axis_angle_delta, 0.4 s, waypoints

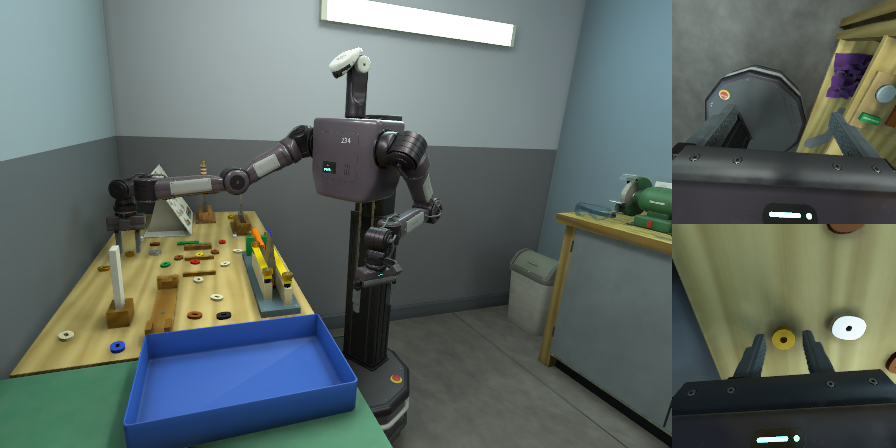R 630 -490 806, 0 1 -100, -86 51 0, 43. L 222 240 722, 0 0 -100, 93 -36 0, 110. Base. Camera 1120 819 1252, -74 -62 -26, -65 76 5

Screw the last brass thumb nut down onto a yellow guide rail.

right position: 0.0 0.0 -0.9; rotation: -0.76 -0.62 0.21 0.1; gripper: 0.3
left position: 0.0 0.0 0.0; rotation: -0.94 0.35 0.01 0.1
base: 0.0 0.0 0.0
